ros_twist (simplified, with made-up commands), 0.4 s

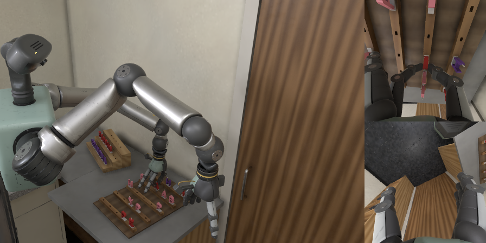R 501 -453 1297, 0 0 -100, 0 100 0, 126, tips 0 -75 145, 23 74 147, 0 74 147, -23 74 147. L 589 177 942, -6 -1 -100, 94 35 -6, 5, tips 0 12 144, 23 -93 137, 0 -10 146, -23 -90 139. Base. Camera 101 -1130 2006, 38 81 -45, 92 -40 5

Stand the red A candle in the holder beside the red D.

right_twist: {linear: {x: 0.000, y: -0.001, z: 0.000}, angular: {x: 0.00, y: 0.00, z: 0.00}}
right_gripper: {position: 0.126}
right_thumb: {thumb_x: 0.000, thumb_y: 0.000, thumb_z: 0.000}
right_index: {index_x: 0.000, index_y: 0.000, index_z: 0.000}
right_middle: {middle_x: 0.000, middle_y: 0.000, middle_z: 0.000}
right_ring: {ring_x: 0.000, ring_y: 0.000, ring_z: 0.000}
left_twist: {linear: {x: -0.035, y: 0.093, z: 0.108}, angular: {x: -0.02, y: 0.00, z: -0.04}}
left_gripper: {position: 0.000}
left_thumb: {thumb_x: 0.000, thumb_y: 0.000, thumb_z: 0.000}
left_index: {index_x: 0.000, index_y: 0.003, index_z: 0.003}
left_middle: {middle_x: 0.000, middle_y: 0.000, middle_z: 0.000}
left_ring: {ring_x: 0.000, ring_y: 0.017, ring_z: 0.009}
cmd_vel: {linear: {x: 0.000, y: 0.000}, angular: {z: 0.000}}
